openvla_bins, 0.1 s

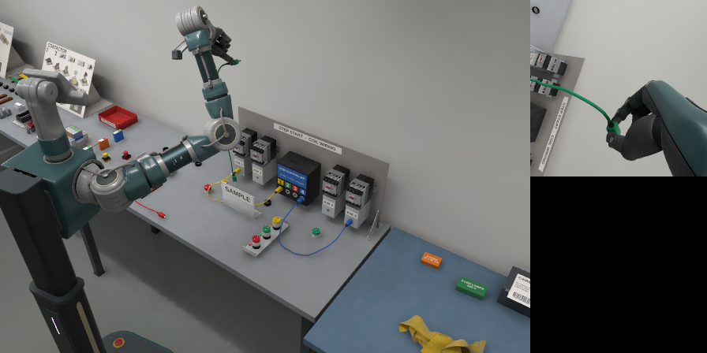R -107 -366 1537, 71 49 51, -33 -41 85, 3, tips 15 33 124, 17 58 126, 7 45 62, -10 43 55, -22 42 50. Base. Camera 1255, -2 -80 -61

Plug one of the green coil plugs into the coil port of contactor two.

128 128 128 128 128 128 0 128 128 128 128 128 128 128 128 128 128 128 128 128 128 128 125 121 128
